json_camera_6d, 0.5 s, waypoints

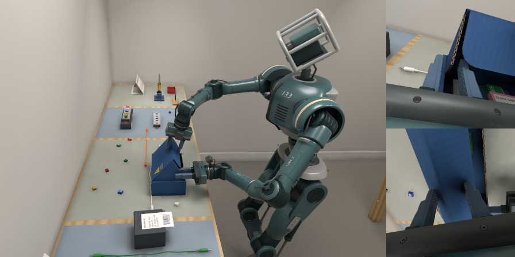R -91 95 1399, -30 85 42, 95 22 24, 44. L -68 195 1335, -99 3 -13, -12 -48 87, 25. Base. Camera 906, 6 -89 -46
{"right": {"position": [-0.091, 0.095, 1.399], "rotation": [-0.109, -0.471, 0.875, 0.947, 0.217, 0.235], "gripper": 0.044}, "left": {"position": [-0.068, 0.195, 1.335], "rotation": [0.037, -0.876, -0.480, -0.123, -0.481, 0.868], "gripper": 0.025}, "base": [0.000, 0.000, 0.000]}

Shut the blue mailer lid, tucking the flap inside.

{"right": {"position": [-0.092, 0.111, 1.407], "rotation": [-0.109, -0.473, 0.874, 0.903, 0.321, 0.286], "gripper": 0.031}, "left": {"position": [-0.022, 0.199, 1.311], "rotation": [0.004, -0.767, -0.641, -0.192, -0.630, 0.753], "gripper": 0.028}, "base": [0.000, 0.000, 0.000]}
